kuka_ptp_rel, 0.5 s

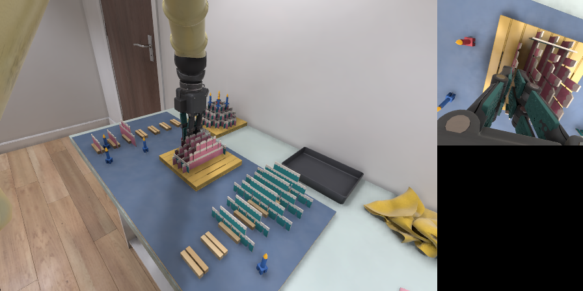R joints 139 -4 12 93 -6 -47 48, 794 -75 889, -1 0 -100, -53 -85 0, 8. Torso joints 505. Camera 232 -288 1229, 83 18 -53, 25 -97 6

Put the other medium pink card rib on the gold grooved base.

PTP_REL {A1 2.55, A2 0.81, A3 3.69, A4 -2.58, A5 -2.52, A6 -5.57, A7 -5.27}
GRIP(22.0)
